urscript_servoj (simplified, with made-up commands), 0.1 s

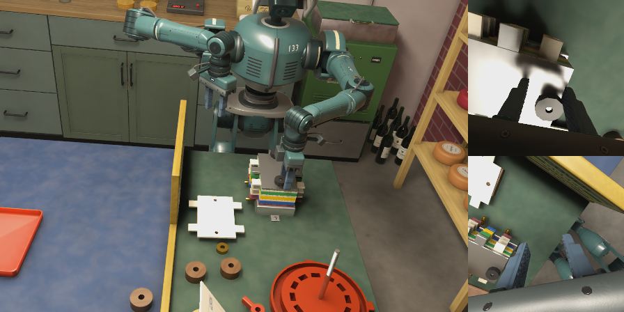R joints 125 48 -103 110 -64 94 -75, 400 -198 240, 1 1 -100, -71 -70 -1, 45. L joints 93 6 -88 56 -89 94 -35, 569 23 120, 1 1 -100, 100 7 1, 46. Torso joints 374. Base. Camera 1625 -255 989, -80 9 -60, 3 99 11
right: servoj([2.1896, 0.8436, -1.8060, 1.9180, -1.1153, 1.6492, -1.3040])
right: rq_move(150)
left: servoj([1.6306, 0.0989, -1.5384, 0.9789, -1.5571, 1.6352, -0.6194])
left: rq_move(149)
set_torso([0.374])
set_base([0.000, 0.000, 0.0000])

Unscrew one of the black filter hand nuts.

right: servoj([2.2357, 0.8381, -1.8663, 1.9251, -1.0981, 1.6177, -0.8362])
left: servoj([1.6286, 0.1546, -1.5360, 1.0951, -1.5501, 1.6385, -0.5628])
left: rq_move(151)
set_torso([0.375])
